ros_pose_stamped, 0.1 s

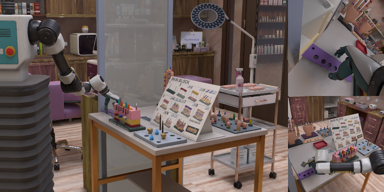R 548 -413 25, 0 -1 -100, 51 -86 1, 69, tips 15 5 124, 23 89 126, 6 89 125, -10 40 66, -22 39 60. Base. Camera -1855 -744 588, 98 6 -19, 6 -100 0
pose: {position: {x: 0.5480, y: -0.4134, z: 0.0247}, orientation: {x: 0.965, y: 0.264, z: -0.002, w: 0.006}}
gripper: {position: 0.0686}
thumb: {thumb_x: 0.0147, thumb_y: 0.0051, thumb_z: 0.1243}
index: {index_x: 0.0234, index_y: 0.0886, index_z: 0.1258}
middle: {middle_x: 0.0060, middle_y: 0.0888, middle_z: 0.1254}
ring: {ring_x: -0.0099, ring_y: 0.0404, ring_z: 0.0662}
little: {little_x: -0.0216, little_y: 0.0394, little_z: 0.0597}
base: {forward: 0.0000, left: 0.0000, turn_left: 0.000}

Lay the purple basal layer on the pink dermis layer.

pose: {position: {x: 0.5479, y: -0.4138, z: 0.0142}, orientation: {x: 0.965, y: 0.264, z: -0.001, w: 0.007}}
gripper: {position: 0.0683}
thumb: {thumb_x: 0.0148, thumb_y: 0.0048, thumb_z: 0.1247}
index: {index_x: 0.0234, index_y: 0.0884, index_z: 0.1258}
middle: {middle_x: 0.0060, middle_y: 0.0881, middle_z: 0.1254}
ring: {ring_x: -0.0099, ring_y: 0.0397, ring_z: 0.0658}
little: {little_x: -0.0214, little_y: 0.0395, little_z: 0.0597}
base: {forward: -0.0003, left: 0.0000, turn_left: 0.000}
